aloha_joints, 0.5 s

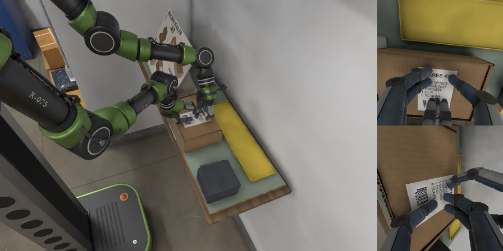R joints -39 11 69 -3 -75 40, 528 56 114, 71 0 -71, 71 -1 71, 11, tips 0 -13 145, 12 14 146, -12 15 146. L joints -11 25 49 42 -71 88, 589 56 110, 1 0 -100, 0 -100 0, 29, tips 0 24 146, 12 -22 147, -12 -23 146. Torso joints 841. Base. Camera 250 -566 885, 25 58 -77, 93 -37 2
[-0.186, 0.442, 0.862, 0.729, -1.243, 1.534, 0.23, 0.000, 0.024, 0.146, 0.012, -0.022, 0.147, -0.012, -0.023, 0.146, -0.684, 0.188, 1.198, -0.056, -1.314, 0.702, 0.09, 0.000, -0.013, 0.145, 0.012, 0.014, 0.146, -0.012, 0.015, 0.146, 0.841, 0.000, 0.000, 0.000]

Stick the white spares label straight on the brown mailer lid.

[-0.185, 0.451, 0.833, 0.733, -1.234, 1.524, 0.29, 0.000, 0.029, 0.146, 0.012, -0.027, 0.149, -0.012, -0.023, 0.146, -0.742, 0.092, 1.368, -0.058, -1.394, 0.755, 0.12, 0.000, -0.018, 0.146, 0.012, 0.014, 0.147, -0.012, 0.014, 0.147, 0.841, 0.000, 0.000, 0.000]
